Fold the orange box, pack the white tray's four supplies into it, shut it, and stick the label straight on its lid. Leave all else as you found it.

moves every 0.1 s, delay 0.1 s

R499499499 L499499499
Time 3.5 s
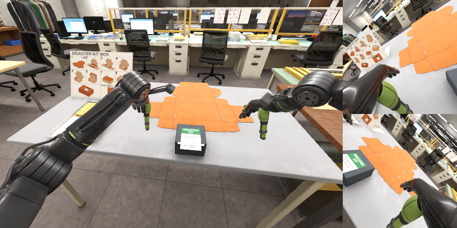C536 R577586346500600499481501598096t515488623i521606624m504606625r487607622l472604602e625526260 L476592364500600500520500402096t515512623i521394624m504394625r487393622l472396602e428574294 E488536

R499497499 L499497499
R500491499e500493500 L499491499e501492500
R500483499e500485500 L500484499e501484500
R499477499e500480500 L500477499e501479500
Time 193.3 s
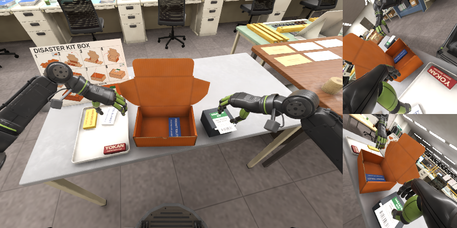C550 R557607334481597518430474567040t516519624i521574625m504574625r488574622l472577609e623588251 L435614349501599511400501499079t515500624i521407625m504406625r487406622l473405607e388578278 E500550

L469515539505500501500
L476521533505500501500
L486515518
L496505505
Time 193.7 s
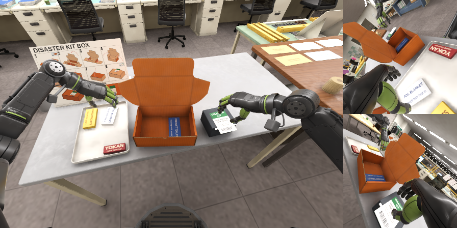C550 R557606334481597518430474567040t516519624i521574625m504574625r488574622l472577609e623588250 L424621362501599517400501500079t515500624i521407625m504406625r487406622l473405607e394578284 E500550

hold
hold
hold
hold
L501499500
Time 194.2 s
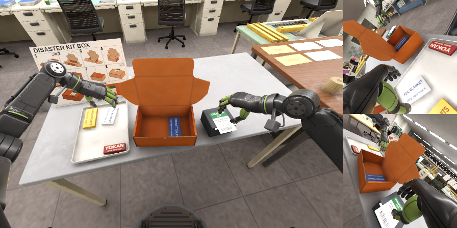C550 R557606334481597518430474567040t516519624i521574625m504574625r488574622l472577609e623588251 L424621363500598517400500500079t515500624i521407625m504406625r487406622l473405607e394578285 E500550

L501499500
hold
hold
L501515499
L501531498500499500500
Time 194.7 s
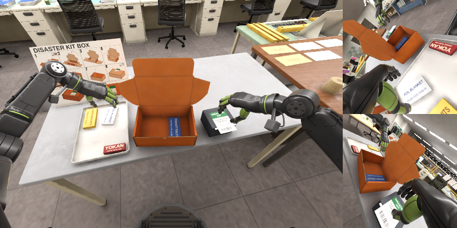C550 R557606334481597518430474567040t516519624i521574625m504574625r488574622l472577609e623588251 L424622363500598517400500500079t515500624i521407625m504406625r487406622l473405607e395579285 E500550

L501534498
L501528499
L500521499
L500515499
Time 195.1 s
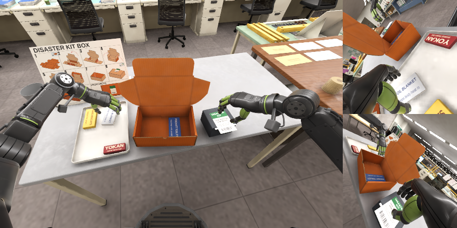C550 R557606334481597518430474567040t516519624i521574625m504574625r488574622l472577609e623588250 L425635363500599517400500499079t515500624i521407625m504406625r487406622l473405607e397583284 E500550

L501508499
hold
hold
hold
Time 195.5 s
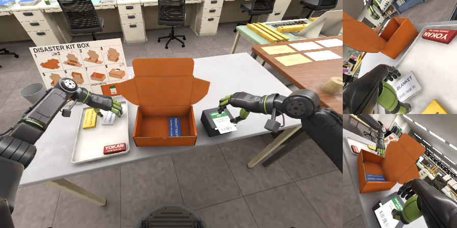C550 R557606334481597518430474567040t516519624i521574625m504574625r488574622l472577609e623588251 L425639363500599517400500499079t515500624i521407625m504406625r487406622l473405607e398585284 E500550

hold
hold
L499498499
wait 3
Lt500486500i500514500m500512500r500511500l500511502
hold
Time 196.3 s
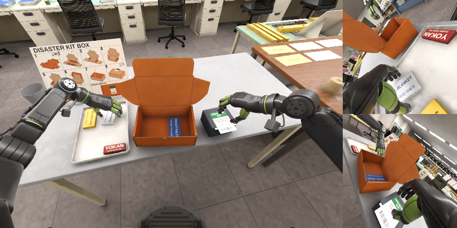C550 R557606334481597518430474567040t516519624i521574625m504574625r488574622l472577609e623588251 L425639363500599517400500499077t515499624i521407625m504407625r487407622l473406607e398585284 E500550

Lt500487500i500513500m500512500r500511500l500513501
Lt500489500m500512500r500512500l500510500
Lt501493500i500504500m501500500r500505500l500503500
Lt502476496i500512499m500503499
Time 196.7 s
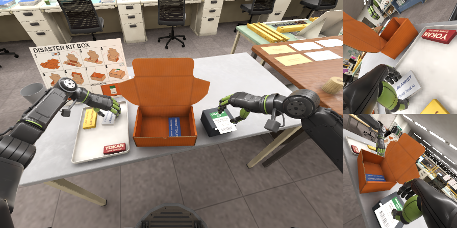C550 R557606334481597518430474567040t516519624i521574625m504574625r488574622l472577609e623588251 L425639363500599517400500499054t515489624i521420625m504420626r487423622l473423609e398585284 E500550

Lt503460490i499520497m500507498r500498500
Lt503458488i499523496m500510498
L500493498t503458487i499527494m501514497r500505500l500503500
L500483498m501515497
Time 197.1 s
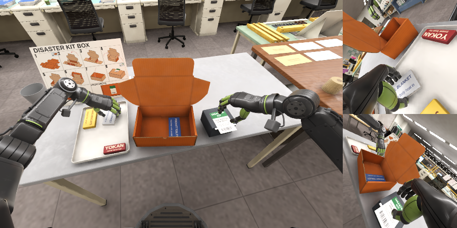C550 R557606334481597518430474567040t516519624i521574625m504574625r488574622l472577609e623588251 L425639363500599517400500499052t515485624i521418625m504418625r487422622l473421609e398585284 E500550

L500468499r501506499
L500453499r501507498
L504449492e487482497
L513455481e483486489
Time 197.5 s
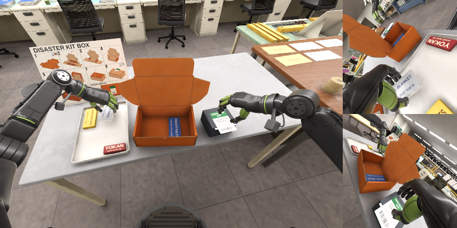C550 R557606334481597518430474567040t516519624i521574625m504574625r488574622l472577609e623588250 L425626362500598517400500499052t515485625i521419625m504419625r488423622l473424609e395581284 E500550

L522469470
L530484460
L538494461
L546498470
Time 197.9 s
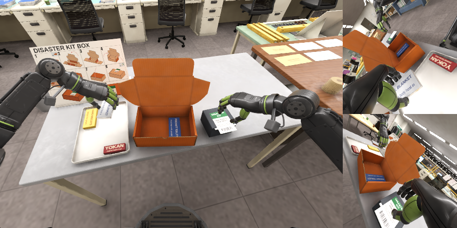C550 R557607334481597518430474567040t516519624i521574625m504574625r488574622l472577609e623588251 L435613348500598517400500499052t516486625i521419625m504419625r488423622l473424609e386578275 E500550

L552500482
L555501493r500505499
L557501499
L557500501500499500500
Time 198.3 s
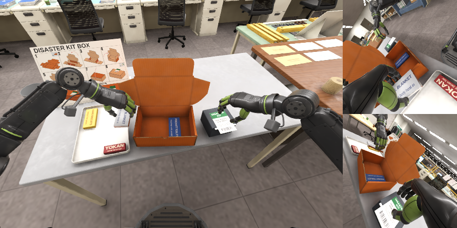C550 R557607334481597518430474567040t516519624i521574625m504574625r488574622l472577609e623588251 L458613342500599517400500499052t516486625i521419625m504419625r488424622l473424609e393583280 E500550

L557500500e529506525
L556500500
L543500500
L520499499
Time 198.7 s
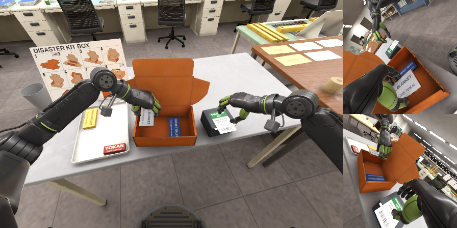C550 R557607334481597518430474567040t516519624i521574625m504574625r488574622l472577609e623588251 L480614342499599517400500498052t516486625i521419625m504419625r488423622l473424609e403585289 E500550

hold
hold
L498499499
hold
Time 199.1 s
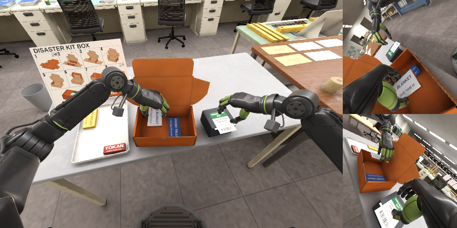C550 R557607334481597518430474567040t516519624i521574625m504574625r488574622l472577609e623588250 L485614342500599517400500498052t516486625i521419625m504419625r488423622l473424609e406586291 E500550

hold
L500500500
hold
hold
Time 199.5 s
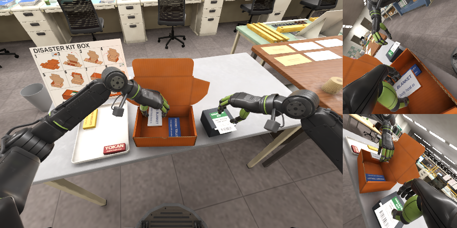C550 R557607334481597518430474567040t516519624i521574625m504574625r488574622l472577609e623588250 L485614343500599517400500498052t516486625i521419625m504419625r488423622l473424609e406586291 E500550

Lt501458486
hold
L499502499
L499520499
L499539499
L499547499
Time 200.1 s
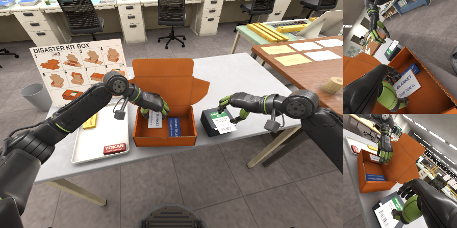C550 R557607334481597518430474567040t516519624i521574625m504574625r488574622l472577609e623588251 L485621343500599517400500498052t515485624i521419625m504419625r488423622l473424609e406587290 E500550

L500544499
L500532499
L499520499
L500508499
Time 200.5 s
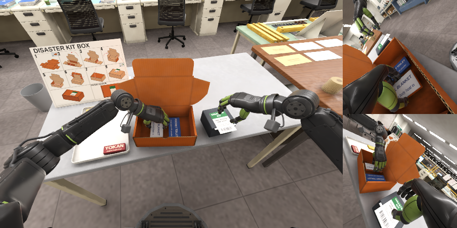C550 R557607334481597518430474567040t516519624i521574625m504574625r488574622l472577609e623588250 L485637343500599517400500498052t515485624i521419625m504419625r488423622l473424609e408594285 E500550

L500502499
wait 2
L499498499t501467492i500520497m500510498r500503500
L499497499t500489499i500507500m500504500r500501500
L499496499t500501500i500499500m500499500r500499500l500499500
